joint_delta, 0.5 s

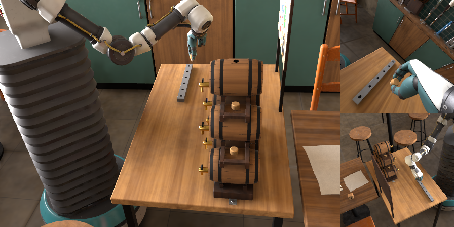R joints 35 16 77 48 -99 -56, 535 -251 176, -8 0 -100, 44 90 -3, 16, tips 15 30 124, 24 61 125, 6 60 125, -10 42 56, -22 42 51. Torso joints 428. Base. Camera -152 -1434 918, 34 72 -60, 87 -49 -10

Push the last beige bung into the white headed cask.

R530654512608478600485t501515496i498492497m500493497r500500501l500500500 B500500500
